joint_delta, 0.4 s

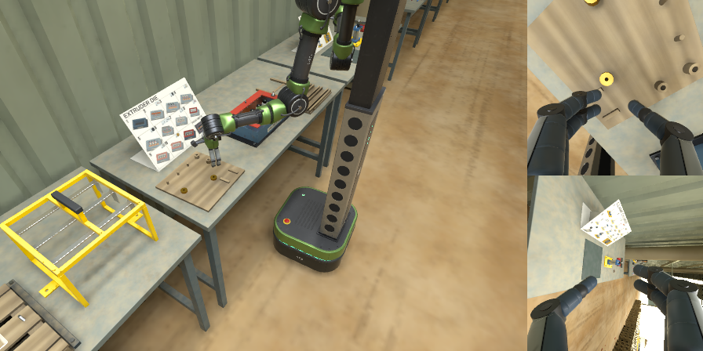R joints 68 -5 135 0 -100 0, 262 -663 1246, 35 -87 -34, 13 -32 94, 50, tips 0 -34 145, 12 33 147, -12 33 146. L joints 54 4 89 41 -95 88, 375 505 959, 0 -1 -100, 76 -65 1, 37, tips 0 27 145, 12 -27 146, -12 -27 146. Torso joints 833. Base. Camera -313 1323 1846, 34 -64 -68, -88 -48 1

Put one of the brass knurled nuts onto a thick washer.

R500500500500501500501t500500500i500500500m500500500 L520533378492569441499t500500500i500502500m500500501 B500500500
